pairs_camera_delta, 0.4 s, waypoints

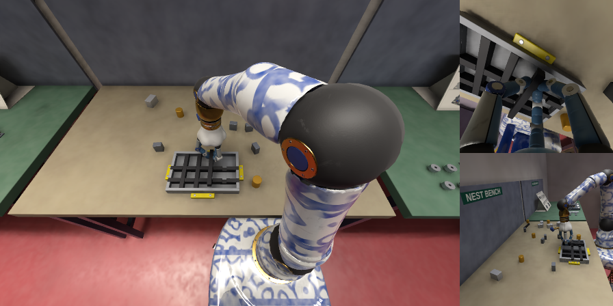R -60 9 611, -3 64 77, 100 2 3, 8, tips 0 -18 146, 7 6 143, -7 6 143. Base. Head 0 55. Camera 1417, 0 -57 -82

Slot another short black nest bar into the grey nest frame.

position x=-1 y=+1 z=+3 rotation rx=+0.0 ry=+0.1 rz=-0.3 grip=-8 thumb thumb_x=+0 thumb_y=+25 thumb_z=-15 index index_x=-1 index_y=-16 index_z=-6 middle middle_x=+3 middle_y=-17 middle_z=-7 | head pan=-0.1 tilt=-0.1
